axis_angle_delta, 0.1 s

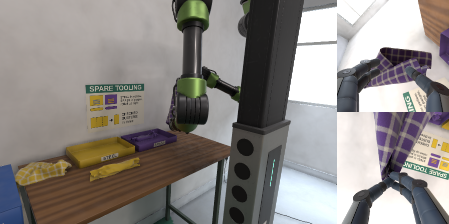R 462 -119 1285, 96 0 -28, -11 93 -36, 0, tips 0 -7 145, 12 3 147, -12 3 146. L 392 -70 1069, 55 -83 11, 60 30 -74, 52, tips 0 35 145, 12 -34 147, -12 -34 147. Base. Camera -430 777 1344, 73 -66 -21, -66 -75 4

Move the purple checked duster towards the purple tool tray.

right position: 0.0 0.0 0.0; rotation: -0.24 -0.85 0.47 0.1; thumb: 0.0 2.5 -1.5; index: 0.0 -2.0 -1.1; middle: 0.0 -2.0 -1.1
left position: 0.8 -0.8 0.3; rotation: -0.93 0.31 -0.20 12.4; gripper: 5.1; thumb: 0.0 0.0 0.0; index: 0.0 0.0 0.0; middle: 0.0 0.0 0.0
base: 0.0 0.0 0.0
